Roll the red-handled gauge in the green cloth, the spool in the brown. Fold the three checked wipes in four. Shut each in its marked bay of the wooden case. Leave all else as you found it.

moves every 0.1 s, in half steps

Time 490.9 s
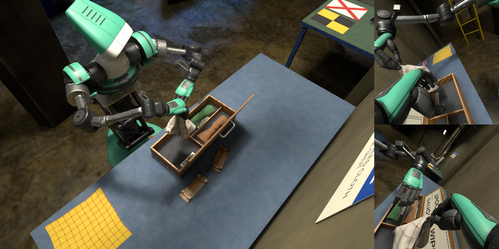C555 R495720419525595516579470554000t517543625i522553627m505544623r488547621l472549609e393718406 L494747458488598483550521584050t515486624i521421626m504420625r487420621l473418609e512745556

R484460521510510487500 L539510533488490504500
R484460521510510487500e465498485 L538510534488492504500
R484460521510510484500 L536510532489492506500e486490565
R485460520510510484500 L536510532489490506500
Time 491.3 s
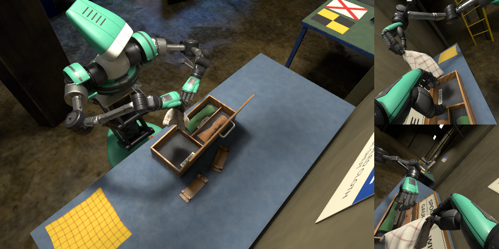C555 R493712423536591519579459546000t517543625i522554627m505544623r488547621l472549609e386718403 L502749464486595474544530585050t515486624i521421626m504420625r487420621l473418609e510745569

R484456521510510484500 L539508533488490504500
R484460521509510485500 L538512534488490504500
R484460521509510485500 L538510534488490504500
R487464518508508488500 L534510529491490505500
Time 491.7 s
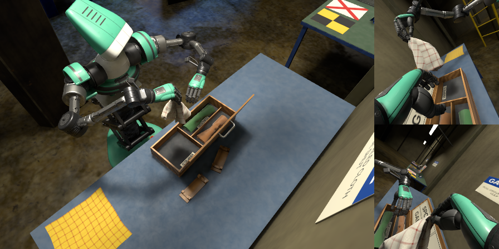C555 R490703428547585522577448537000t517543625i522554627m505544623r488547621l472549609e380718401 L509751470485592465537538585050t515486624i521421626m504420625r487420621l473418609e505740582

R489470514507508489500 L529508526491492505500
R490478510505506491500 L519506518
R492486506 L514504511496498501500
R497494503503500497500 L507502505498498501500
